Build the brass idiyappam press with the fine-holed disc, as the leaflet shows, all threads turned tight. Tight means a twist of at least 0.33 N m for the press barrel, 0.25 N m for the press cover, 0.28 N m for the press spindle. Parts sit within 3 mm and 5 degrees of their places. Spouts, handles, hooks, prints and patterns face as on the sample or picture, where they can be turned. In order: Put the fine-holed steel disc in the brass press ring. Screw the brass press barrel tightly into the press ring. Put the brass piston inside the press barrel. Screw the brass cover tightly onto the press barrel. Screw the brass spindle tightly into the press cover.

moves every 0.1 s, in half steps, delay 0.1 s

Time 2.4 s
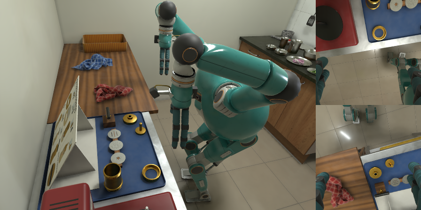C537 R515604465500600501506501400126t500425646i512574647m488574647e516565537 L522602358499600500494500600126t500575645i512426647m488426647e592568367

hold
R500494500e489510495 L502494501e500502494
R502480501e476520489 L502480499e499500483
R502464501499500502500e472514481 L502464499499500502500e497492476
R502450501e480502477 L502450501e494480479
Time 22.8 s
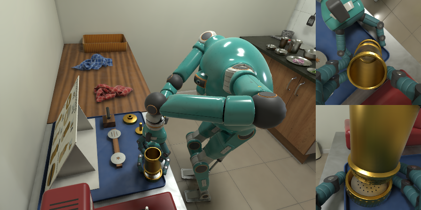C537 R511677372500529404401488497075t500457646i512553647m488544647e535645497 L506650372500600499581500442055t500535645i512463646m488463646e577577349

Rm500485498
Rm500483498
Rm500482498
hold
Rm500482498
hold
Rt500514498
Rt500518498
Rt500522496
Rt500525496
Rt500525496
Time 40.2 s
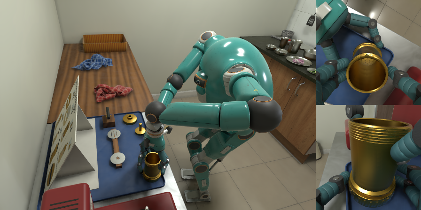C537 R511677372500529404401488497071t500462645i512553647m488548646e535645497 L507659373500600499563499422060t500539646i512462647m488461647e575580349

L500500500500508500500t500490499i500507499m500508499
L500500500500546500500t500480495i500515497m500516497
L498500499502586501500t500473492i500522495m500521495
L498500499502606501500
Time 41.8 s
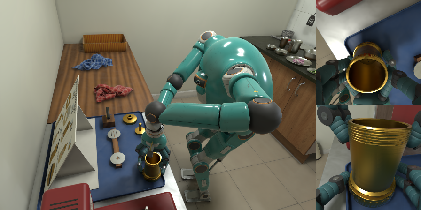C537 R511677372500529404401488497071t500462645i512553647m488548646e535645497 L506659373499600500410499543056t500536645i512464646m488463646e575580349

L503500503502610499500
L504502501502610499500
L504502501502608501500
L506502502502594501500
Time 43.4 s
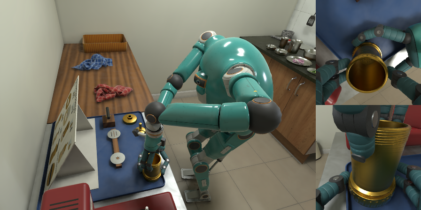C537 R511677372499529404401488497071t500462645i512553647m488548646e535645497 L506660373500600500552500586056t500536645i512463646m488463646e575581348

L504502499501546498500
L504502499501548498500
L504502499502544501500
L502502499502528501500
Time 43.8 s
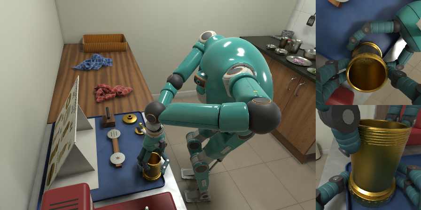C537 R511677372499529404401488498071t500462645i512553647m488548646e535645497 L506660373500600500577500564055t500536645i512463646m488463646e575581348

L502502499501512498500
hold
hold
L502502499501514498500
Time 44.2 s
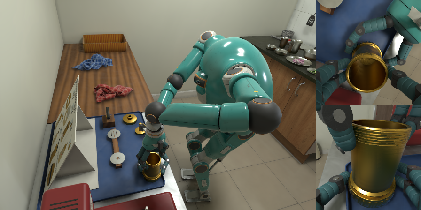C537 R511677372499529404401488498071t500462645i512553647m488548646e535645497 L506660373500600500582500557055t500536645i512463646m488463646e575581348

L502502499501526498500
L502502499501532498500
L502502499501532498500
L502502499500522500500
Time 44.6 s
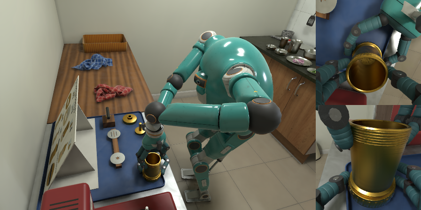C537 R511677372499529404401489498071t500462645i512553647m488548646e535645497 L506660373500600500591500542055t500536645i512463646m488463646e575581348

hold
L502502499501504498500
hold
Rt500499500m500484499 Lt500480495i500517497m500516497
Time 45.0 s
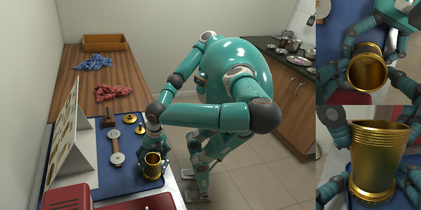C537 R511677372499529404401488498071t500462645i512553647m488548646e535645497 L506660373500600501593500537055t500535645i512463646m488463646e575581348

Rm500494500 L502502499501500498500t500493499i500506500m500505500
Ri500501500m500501500 Lt500501500i500499500m500499500
Rt500501500i500503500m500504501 L502502499500500500500t500502500i500498500m500498500
R499504502501498502500t500499500i500504500m500505500 L502500499t500503500i500497500m500497500
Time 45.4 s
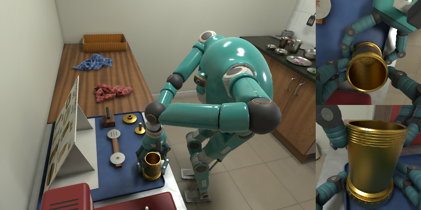C537 R510677372499529404401488498075t500459645i512554647m488548646e535645497 L507660373500600501593499538058t500537645i512461646m488462646e575581348

Rt500497500i500505500m500505500 L501484498t500504500i500497500m500496500
Rt500486500i500505500m500505500 L500464500t500506500i500496500m500495500
Rt500484499i500502499m500502500 L499432502m500497500
R499502502500500500500t500483499i500498499m500499500 L499406504i500499500m500499500
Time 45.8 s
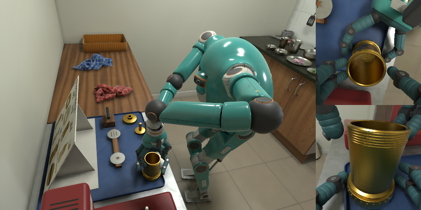C537 R510677372499529404401488497086t500453646i512559647m488554646e535645497 L507655373500600501593499538067t500542645i512457646m488458646e577579349

R499492502494502498500t500493499i500496499 L496394513500496500500i500501500
R498484501491504495500t500501500i500494500 L492396527501490498500
R495478503486508490500t500504500 L485414550501482498500
R494472505485510487500t500504501 L479436575501474498500
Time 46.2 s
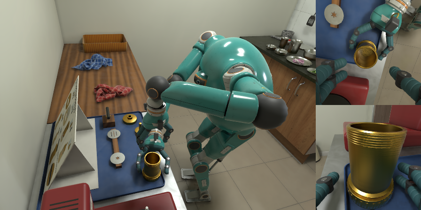C537 R510675372498525403400490500092t500444645i512554646m488552646e535647499 L506632377500600501590500543069t500544645i512457646m488457646e575577349

R496474505485508489500 L476472593499466498500
R497478503488506492500 L473500603499462498500e423512520
R499490502493504496500 L472522604500462500500e421512526
R500496500 L473532603500462500500
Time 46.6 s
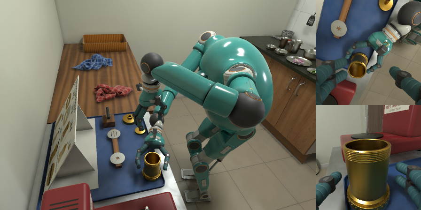C537 R508669373494516401400498506088t500447646i512553647m488552646e537650501 L501627397501600500577499564069t500544645i512457646m488457646e559580354

L474546599501462498500
L473554594500464500500
L476564587498466499500
L480572580500470500500
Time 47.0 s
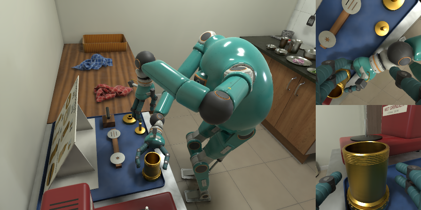C537 R508669373493515401400498507088t500447646i512553647m488552646e537650501 L495637418500600500557500582069t500544645i512457646m488457646e542587362

L483580568500474500500e450536535
L485584556500476500500e456536535
L488566540500484500500
L493542523500490500500
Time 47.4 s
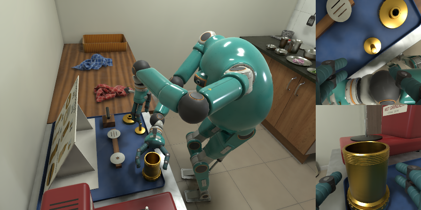C537 R509669373493515401400498506088t500447646i512553647m488552646e537650501 L492654433501600500541499591069t500544645i512457646m488457646e532594369

L497520510
hold
L500500500
R500500500
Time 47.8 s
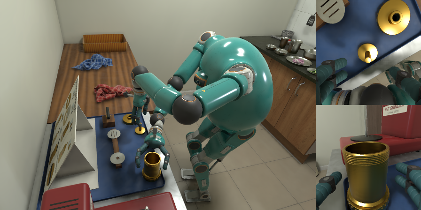C537 R508669373493515401400498506088t500447646i512553647m488552646e537650501 L491658435501600500539499592069t500544645i512457646m488457646e531596370

Rt500502500i500496500m500495500 Lt500495500i500505500m500504500
Rt500503500i500495500m500494500 L500502500t500488500i500512500m500512500
Ri500495500m500494500 L500506500t500488500i500512500m500512500
Rt500503500i500495500m500494500 L498510501499500502500t500488500i500512500m500512500
Rt500503500i500495500m500494500 L497514503t500488500i500512500m500512500
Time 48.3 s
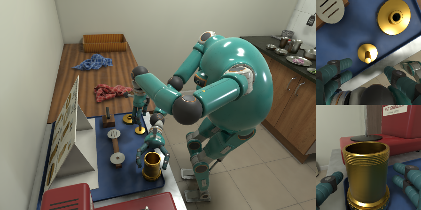C537 R509669373493515401400498506080t500450646i512548646m488546646e537650501 L491659435500600500539499592046t500532645i512469646m488468646e531596370

Rt500503500i500495500m500495500 L496520505t500495500i500504500m500504500
Rt500503500i500495500m500495500 L496524505t500494499i500505499m500505499
Rt500503500i500495500m500495500 L499524504499500502500t500498500i500503500m500503500
Rt500504500i500495500m500495500 L499524502t500496500i500504500m500504500
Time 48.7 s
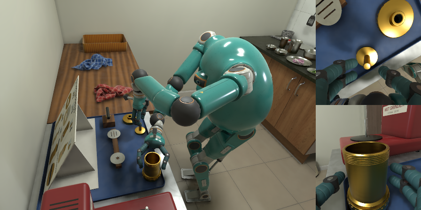C537 R508669373493515401400498506071t500453646i512542646m488540646e537650501 L490664436500600500539500592031t500524645i512476646m488475646e530599371

Rt500504500i500495500m500495500 L500520500i500503501m500504501
Rt500505500i500495500m500495500 L501518498t500494499i500504499m500504499
Rt500505500i500495500m500495500 L500512500t500486495i500511497m500511497
Rt500505500i500495500m500501500 L500508500t500498499i500502499m500503499
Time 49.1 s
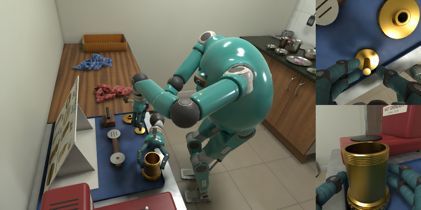C537 R508669373493515401400498507061t500458646i512537647m488536646e537650501 L490668436499600500539500592019t500517644i512481645m488481646e530601371

Rt500501500i500499500m500501500 Lt500504502i500498501m500499501
Rt500510499i500493499m500492499
Rt500520496i500485497m500484497 Lt500505502
Rt500528493i500478495m500478495
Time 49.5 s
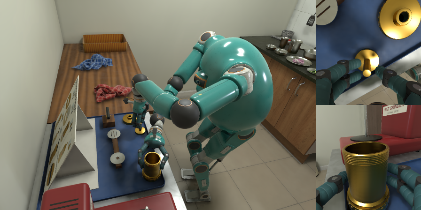C537 R508669373493515401400498506057t500461645i512535646m488535646e537650501 L490668436499600500539500592024t500521646i512480646m488480646e530601371

hold
Rt500527493i500477495m500478495 L504502501
L506504502
hold
hold
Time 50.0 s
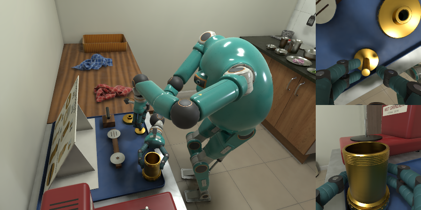C537 R508669373493515401400498507056t500461645i512535646m488535646e537650501 L491669436499600500539500592025t500522646i512479646m488480646e530601371

hold
Lt500495500i500504500m500505500
hold
Lt500495500i500504500
Lt500495500i500504500m500505500
Lt500495500i500504500m500505500
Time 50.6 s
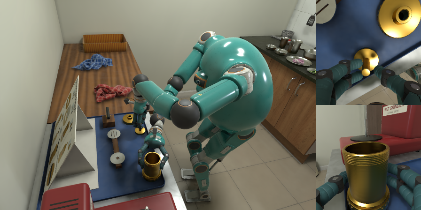C537 R508669373493515401400498507056t500461645i512535646m488535646e537650501 L491669436499600500539500592016t500517646i512483646m488485646e530601371

L502500501t500495500i500504500m500505500
Lt500495500i500505500m500505500
Lt500495500i500499500m500505500
L500500500t500495500i500499500m500505500
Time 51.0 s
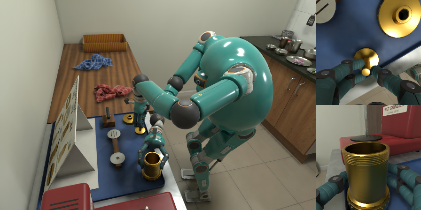C537 R508669373493515401400498507056t500461645i512535646m488535646e537650501 L491669436499600500539500592006t500511646i512486647m488490647e530601371

Lt500500499m500505500
Lt500496498i500506499m500502499
Lt500493497i500509498m500503498
L500492500i500508497
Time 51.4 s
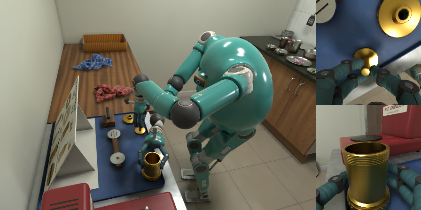C537 R508669373493515401400498507056t500461645i512535646m488535646e537650501 L491669436499600500539500592003t500510646i512486647m488494647e530601371

L500478500t500492497
L499452502i500508497m500502499
L499424502t500492497i500510497m500503499
L500402500501500498500t500491496i500511496
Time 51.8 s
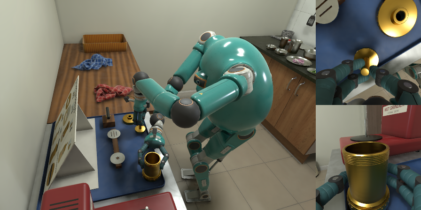C537 R508669373493515401400498506056t500461645i512535646m488535646e537650501 L491662436499600500539500592001t500508645i512486647m488494646e531597371

L501394496m500504499
L502396488t500491496i500512496e512448493
L504400478e517448491
L509404465500500500500m500502499e526454485
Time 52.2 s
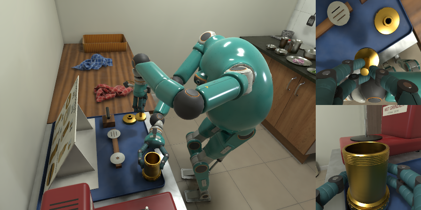C537 R508669373493515401400498507056t500461645i512535646m488535646e537650501 L491643435500600500538500592000t500508645i512486647m488496646e532589370

L513410452e534462477
L516418440e545466470
L520430429500502500500e552472466
L520438420e559476464
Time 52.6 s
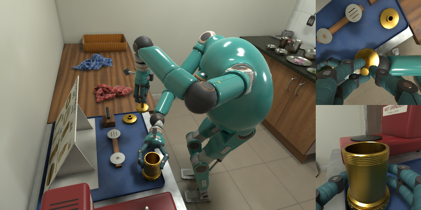C537 R508669373493515401400498506056t500461645i512535646m488535646e537650501 L494622423500600500538500592000t500508645i512487647m488496645e542579363

L522448413
L524462409498500499500
L527474406498500501500
L527492404i500512495m500501500
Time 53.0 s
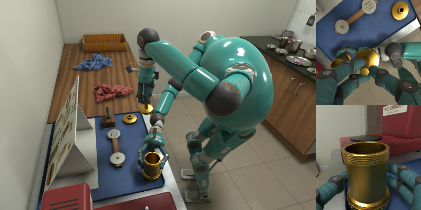C537 R508669373493515401400498507056t500461645i512535646m488535646e537650501 L499612404500600500539500592000t500508645i512487647m488496645e557576356

L525514405496500501500
L522538413
L520558427
L516572440498500501500
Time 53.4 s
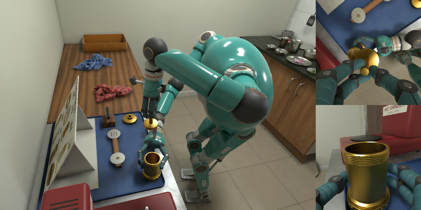C537 R508669373493515401400498506056t500461645i512535646m488535646e537650501 L504617384499600498539502592000t500508645i512487647m488496646e572576350

L513582452
L508572467498498501500
L506550479498498501500
L503526490498500501500
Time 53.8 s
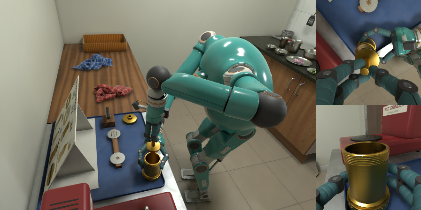C537 R508669373493515401400498506056t500461645i512535646m488535646e537650501 L506632375499600497539503592000t500508645i512487647m488496646e578576349

L501510496
hold
hold
hold
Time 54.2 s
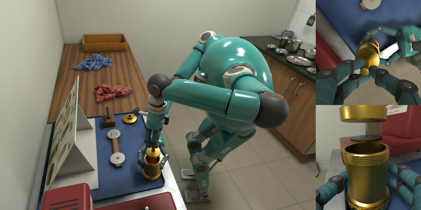C537 R508669373493515401400498506056t500461645i512535646m488535646e537650501 L507636373499600496539504592000t500508645i512487647m488496646e578576349

L500508500498500499500
L498522501i500513494m500500499
L496530501
L496530501
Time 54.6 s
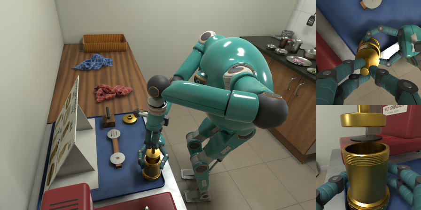C537 R508669373493515401400498507056t500461645i512535646m488535646e537650501 L506639374499600495539505592000t500508645i512487647m488496645e577577349

L498528499
L500522500
Lm500500501
L501506498
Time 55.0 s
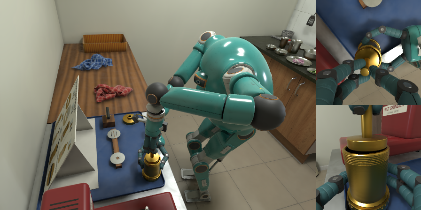C537 R508669373493515401400498507056t500461645i512535646m488535646e537650501 L506644374499600496539504592000t500508645i512488647m488496645e577578349

hold
hold
L497496497
L497488497
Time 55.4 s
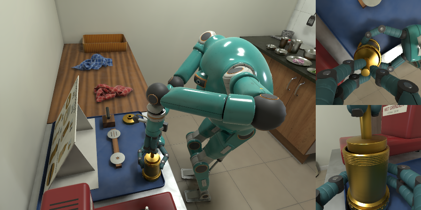C537 R508669373493515401400498507056t500461645i512535646m488535646e537650501 L506644374499600496539505592000t500509646i512488646m488496646e577578349

L498474499
L500460500
L502464501
L500476500
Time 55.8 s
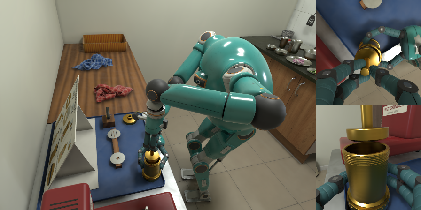C537 R508669373493515401400498506056t500461645i512535646m488535646e537650501 L506639373499600495539505592000t500508645i512488647m488496646e577577349

L500488500
L499494502
hold
hold
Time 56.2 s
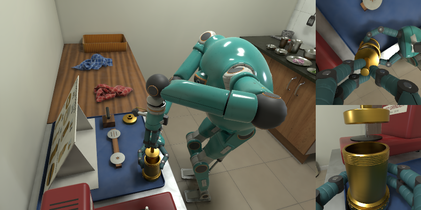C537 R508669373493515401400498506056t500461645i512535646m488535646e537650501 L506637374499600495539505592000t500508645i512488647m488496646e577577349

L500510500501500496500
L500520500502500494500
L500528500502500494500t500490495i500511495m500499500
L500528500501500496500
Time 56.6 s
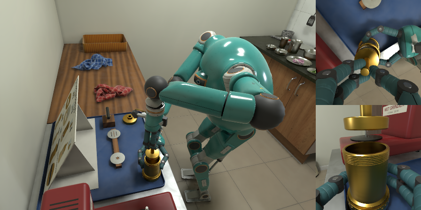C537 R508669373493515401400499507056t500461645i512535646m488535646e537650501 L506640374502600496539503592000t500508645i512488647m488496646e576578349

L500526500
L500520500
hold
L500506500
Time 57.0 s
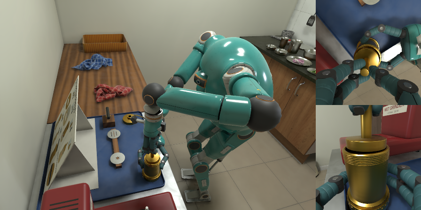C537 R508669373493515401400498507056t500461645i512535646m488535646e537650501 L506644374503600497539502592000t500508645i512488646m488496646e575579349

hold
hold
L499496498
L499488498
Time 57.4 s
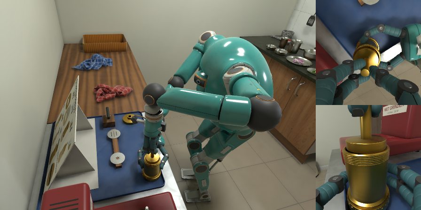C537 R508669373493515401400498507056t500461645i512535646m488535646e537650501 L506645374503600497539502592000t500508645i512488646m488496646e575579349

L498474499
L499462502
L500466500
L500476500
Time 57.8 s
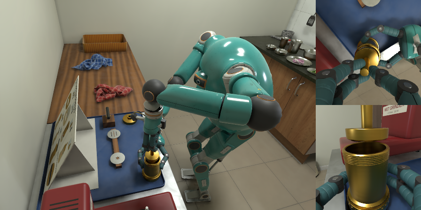C537 R508669373493515401400498506056t500461645i512535646m488535646e537650501 L506639374503600497539502592000t500508645i512487646m488495646e575578349

hold
hold
hold
L502508501
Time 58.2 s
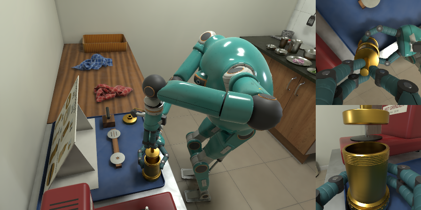C537 R508669373493515401400498507056t500461645i512535646m488535646e537650501 L506637374503600497539502592000t500508645i512487646m488495646e575578349

L504520501
L502526501
L501528502
L501526502
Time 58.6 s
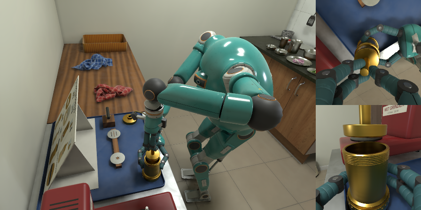C537 R508669373493515401400498507056t500461645i512535646m488535646e537650501 L506642374503600497539502592000t500508645i512487646m488495646e575579349

L500520500
hold
L500502500
hold
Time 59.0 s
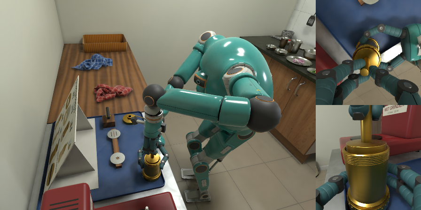C537 R508669373493515401400498507056t500461645i512535646m488535646e537650501 L506646374503600497539502592000t500508645i512487646m488495646e575580349

hold
L502506501
L502518499
L501530498
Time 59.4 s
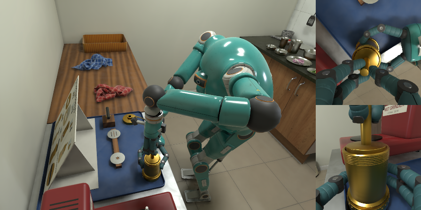C537 R508669373493515401400498507056t500461645i512535646m488535646e537650501 L506648374503600497539502592000t500508645i512487646m488495646e575580349

L501536498
L501534498
L502524499
L502512499
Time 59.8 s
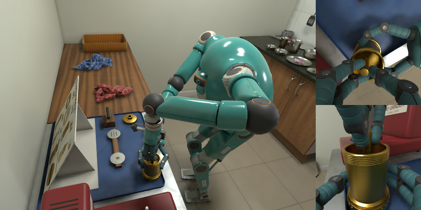C537 R508669373493515401400498506056t500461645i512535646m488535646e537650501 L506655374503600497539502592000t500508645i512487646m488495646e574582348

L500502500
hold
hold
L500500500500496500500t500493497i500509497
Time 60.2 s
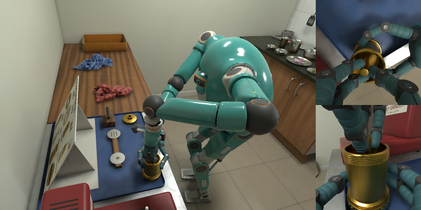C537 R508669373493515401400498506056t500461645i512535646m488535646e537650501 L506655374503600497539502592000t500508645i512487646m488495646e574582348

Lt500498499i500503499
Lt500501500i500499500m500499500
L500496500500498500500t500502500i500498500m500498500
L500484500t500503500i500497500m500496500
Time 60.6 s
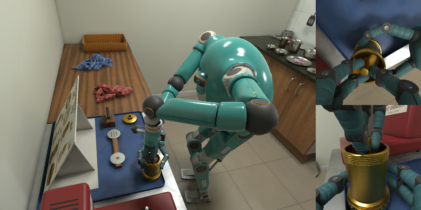C537 R508669373493515401400498506056t500461645i512535646m488535646e537650501 L506655374503600497537501593003t500510645i512484647m488494646e574582348

L499466502t500503500i500497499m500495500
L498440508t500505500i500499499m500493500
L492420519i500502500
L483426543501496498500t500503500
